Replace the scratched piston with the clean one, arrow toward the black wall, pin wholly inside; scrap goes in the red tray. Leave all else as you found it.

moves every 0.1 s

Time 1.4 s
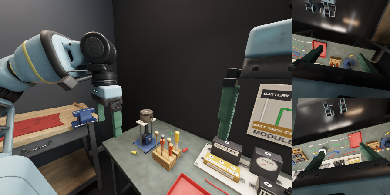C514 R536522269500600501432500574110e579504215 L469540319500600500431499573110e396508312 E547514

hold
B500501500
B501503500
B502506500
B503509500
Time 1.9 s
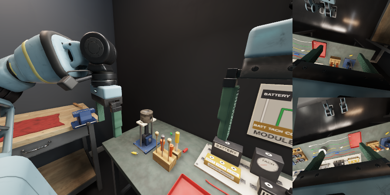C514 R536522269500600501432499573110e579504216 L469540319500600501431499573110e396508312 E547514

B504513500
B505516500
B505518500
B506520500
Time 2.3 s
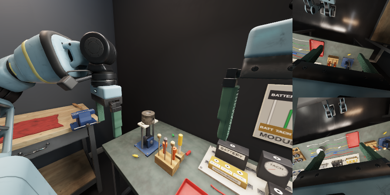C514 R536522269500600501432500573110e579504215 L469540319500600500431499573110e396508312 E547514

B507523500
B508526500
B508528500
B509530500
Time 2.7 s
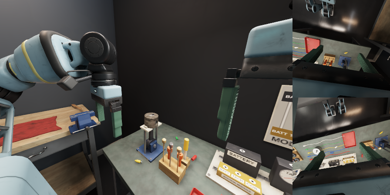C514 R536522269500600501432500573110e579504215 L469540319500600500431499573110e396508312 E547514

B510532500
B510534500
B510535500
B511537501
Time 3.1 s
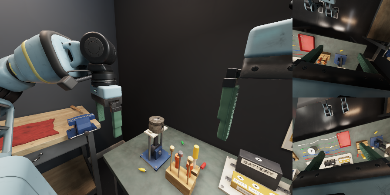C514 R536522269500600501432500573110e579504215 L469540319500600500431499573110e396508312 E547514

B511538501
B511538500
B512538500
B512539500
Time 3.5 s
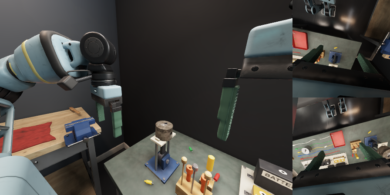C514 R536522269500600501432500573110e579504215 L469540319500600500431499573110e396508312 E547514

B512539500
B512539500
B511538500
B511537500
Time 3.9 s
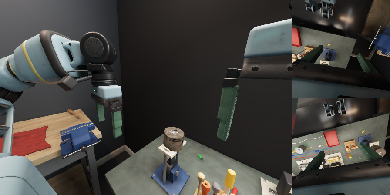C514 R536522269500600501432500573110e579503215 L469540319500600500431499573110e396508312 E547514

B511536500
B511535500
B510534500
B509532500
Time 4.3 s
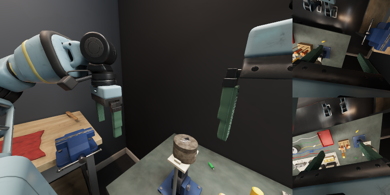C514 R536522269500600501432500573110e579503215 L469540319500600500431499573110e396508312 E547514

B509530500
B509528500
B508526500
B507524500
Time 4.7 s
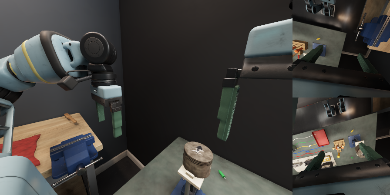C514 R536522269500600501432500573110e579503215 L469540319500600500431499573110e396508312 E547514

B506522501
B505519501
B505516500
B504512499
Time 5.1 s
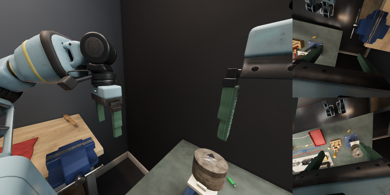C514 R536522269500600501432500573110e579504215 L469540319500600500431500573110e396508312 E547514

B503509500
B502507500
hold
hold
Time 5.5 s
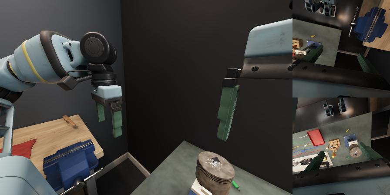C514 R536522269500600501432500573110e579503215 L469540319500600500431500573110e396508311 E547514

hold
hold
hold
hold
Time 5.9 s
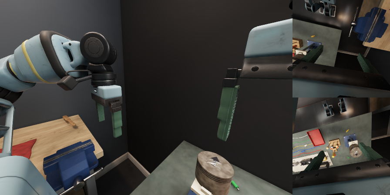C514 R536522269500600501432500573110e579504215 L469540319500600500431499573110e396508312 E547514

hold
hold
hold
hold
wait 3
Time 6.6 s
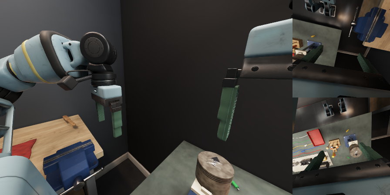C514 R536522269500600501432500573110e579504215 L469540319500600500431499573110e396508312 E547514

R517516503501506498460
R534533506501512496460
R542539508501515496460
R541538508502515496460
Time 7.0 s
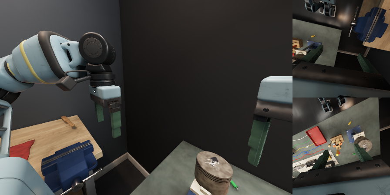C514 R550535272506600502445502584073e586509213 L468540319500600500431499572110e395509311 E546514

R539537508502514495500e520515488
R538537507502514495500e514505485
R539537507502514495500e513506486
R539536507502514495500e513512491
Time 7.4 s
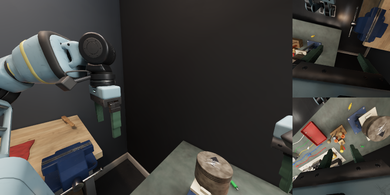C514 R567552276514599503465502594055e594514208 L468540319500600500431500572110e396509311 E546514

R540537507502514495500e513516494
R539538507502514495500e512517496
R539538507502514495500e510517498
R539537507502514495500
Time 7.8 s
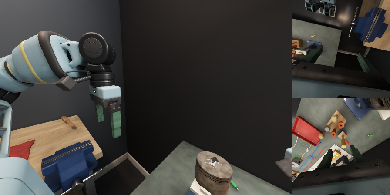C514 R585569279521598501486501599055e599521206 L468540319500600500431499572110e395508311 E546514

R538536506501514496500
R534533506501513496500
R522521504501508497500
R509508502501503498500
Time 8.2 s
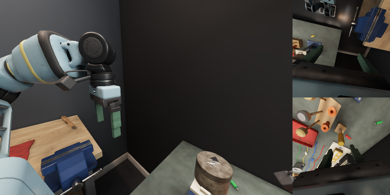C514 R597580281526597499502500600055e601528206 L468540319500600500431499572110e395508311 E546514

hold
hold
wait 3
E498501
E483510
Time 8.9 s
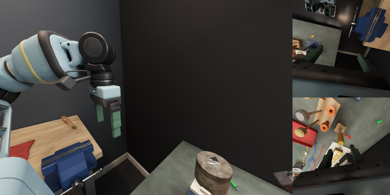C514 R597580281526597500502500600055e602528206 L468540319500600500431499572110e395508311 E546514

E455527
E421547
E390565
E371576
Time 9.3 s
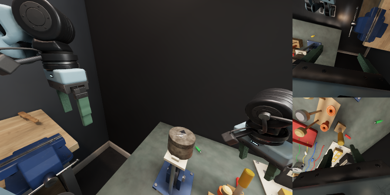C523 R577576307525597507474500597055e603524236 L443536307500600500413499550110e376504279 E530523

E365579
E373574
E396561
E431540
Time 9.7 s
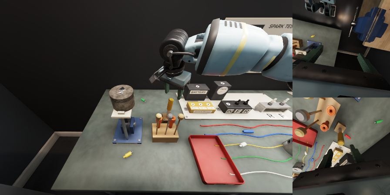C542 R523568339518597519427500568055e582517292 L409529268499600500400499496110e367497208 E498542

hold
hold
hold
hold
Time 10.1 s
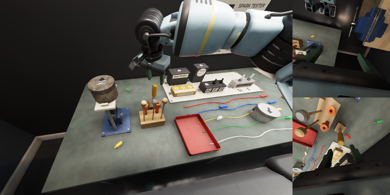C546 R509567342515597521419500558055e573516303 L405527257499600500401499484110e370496193 E491546

hold
hold
R500502500
R499512500
R498525501
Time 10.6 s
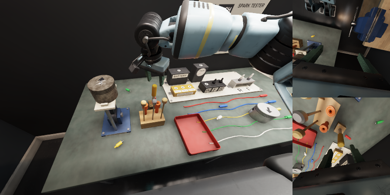C546 R509571342515597521419500558055e573517304 L405527257499600500401499484110e370496193 E491546

R498536501
R499540500
R500532499
R500521500
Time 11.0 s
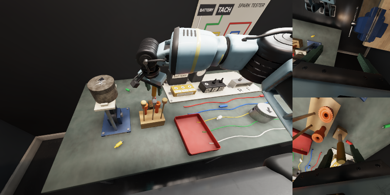C546 R508585342515597521419500558055e573524306 L405527257499600500401499484110e370496193 E491546

R500510500
R500503500
hold
R500500500500500500460
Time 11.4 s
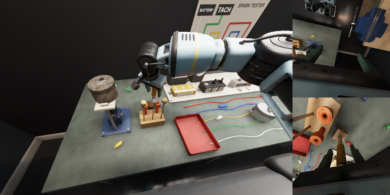C546 R508587342515597521419500558054e573526306 L405527257499600500401499484110e370496193 E491546

R500500500500500500460
R500500500500500500460
R500500500500500500468
hold
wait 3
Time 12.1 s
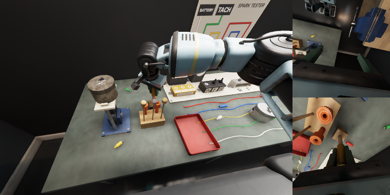C546 R508587342515597521419500558023e573526306 L405527257499600500401499484110e370496193 E491546

R500488499e500491498 L506504509498493497460
R500476499e500486497 L512508517496486494460
R500470500e501484496 L514509520495483493460
R500473500499500501500 L514509520495483493460
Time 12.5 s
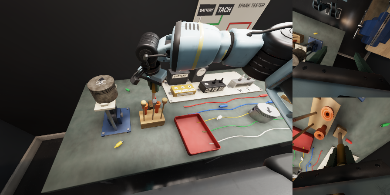C546 R508579342515596521419500558023e573521305 L409530263507600495406505468079e373491197 E491546

R498481497495503507500 L514509520495484493467
R497489495492506512500 L514510521496484493500
R497493494491507514500 L514509522496483493500
R496494493491507515500 L513508521495484493500e502498520
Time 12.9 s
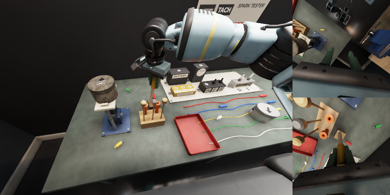C546 R507573340502599511423494564023e578521304 L415534272519598491418511444046e377486206 E491546

R496494493491507515500 L513509520495484493500e498504521
R496493493491507515500 L514509521496484493500e495508521
R497493492491506515500 L514508521496484493500e496508520
R497493492491506515500 L514508521496483493500e496509520
